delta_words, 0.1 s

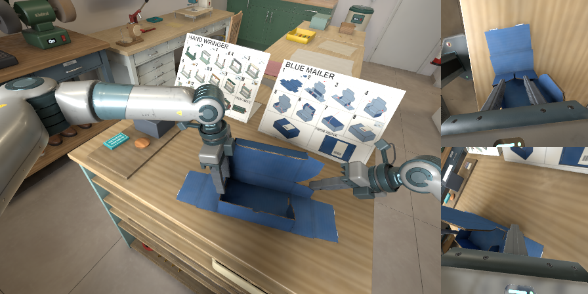R 324 521 391, -49 77 41, 84 54 -2, 0. L 40 506 384, 20 98 -5, 26 0 97, 52. Base. Camera 576, 4 69 72, 100 -6 0

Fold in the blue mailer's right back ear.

R left 28 down 9 near 37 tipaway 0 L down 13 tipaway 0 open 1 B500500500
